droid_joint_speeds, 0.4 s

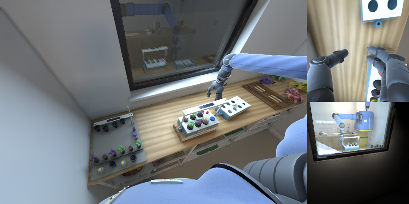R joints 96 69 -115 87 -72 2 -77, 693 -687 184, -2 -2 -100, -100 -7 3, 55, tips 0 -39 176, 15 38 178, -15 38 178. Torso joints 930. Base. Camera 134 -28 885, 66 -14 -74, -21 -98 -1

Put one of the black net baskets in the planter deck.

[-0.02, -0.19, 0.11, 0.38, -0.07, -0.08, 0.82, 0.64, 0.000, 0.000, 0.000, 0.000, 0.000, 0.000, 0.000, 0.000, 0.000, 0.001, 0.000, 0.000, 0.000]
